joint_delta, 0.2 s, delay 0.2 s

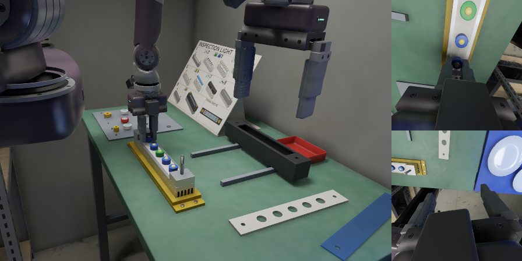R joints 25 8 19 109 0 44 -42, 368 -333 288, 0 1 -100, 28 -96 -1, 94. L joints -20 44 19 121 0 -4 -70, 329 93 57, 0 0 -100, -100 -1 0, 20. Torso joints 831. Base. Camera 81 -643 405, 44 81 -39, 89 -46 5

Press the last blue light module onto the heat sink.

R499501499498500501501500 L502514503488497495501480 B500500500
